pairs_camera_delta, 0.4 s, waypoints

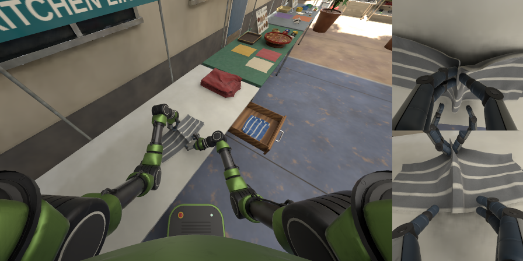R -43 79 913, -60 -5 80, 64 -63 44, 69, tips 0 -44 145, 12 43 147, -12 42 147. L -153 -15 929, -2 60 80, 64 -60 47, 0, tips 0 10 145, 12 -7 146, -12 -7 146. Base. Head 0 55. Camera 1612, 0 -57 -82

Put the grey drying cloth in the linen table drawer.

R: position x=-21 y=-10 z=+18 rotation rx=-1.7 ry=+1.8 rz=-1.2 grip=+1 thumb thumb_x=+0 thumb_y=+0 thumb_z=+0 index index_x=+0 index_y=+0 index_z=+0 middle middle_x=+0 middle_y=+0 middle_z=+0 | L: position x=+0 y=+0 z=+0 grip=-1 thumb thumb_x=+0 thumb_y=-31 thumb_z=-20 index index_x=+0 index_y=+26 index_z=-14 middle middle_x=+0 middle_y=+24 middle_z=-13 | base forward=+0 left=+0 turn_left=+0.0 | head pan=+0.0 tilt=-0.2
